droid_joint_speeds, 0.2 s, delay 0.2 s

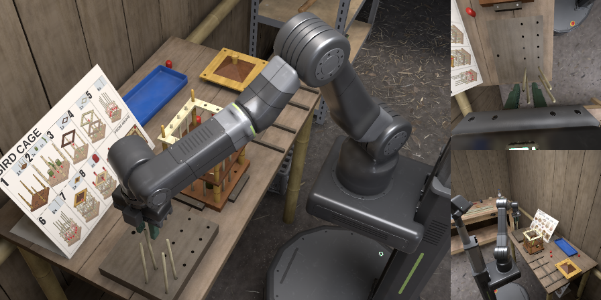R joints -60 44 63 0 73 -30, 417 482 176, 0 0 -100, -100 0 0, 25. Torso joints 466. Base. Camera 10 929 1081, 30 -60 -75, -89 -45 0

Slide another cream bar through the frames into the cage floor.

[0.00, 0.00, 0.00, 0.00, 0.00, 0.00, 0.96, 0.000, 0.000, 0.000, 0.00]
